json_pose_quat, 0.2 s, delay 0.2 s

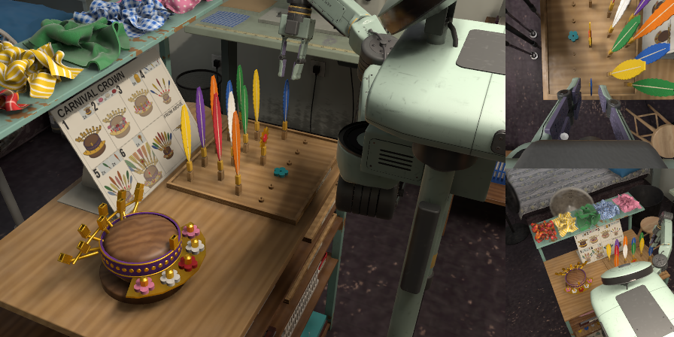R 577 -470 220, 0 35 -94, 100 -1 0, 30. Base. Camera 54 896 874, 35 -76 -56, -91 -42 1
{"arm": {"position": [0.577, -0.470, 0.220], "rotation": [0.124, -0.698, -0.694, -0.126], "gripper": 0.030}, "base": [0.000, 0.000, 0.000]}

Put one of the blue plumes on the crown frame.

{"arm": {"position": [0.579, -0.471, 0.158], "rotation": [0.122, -0.699, -0.694, -0.122]}}
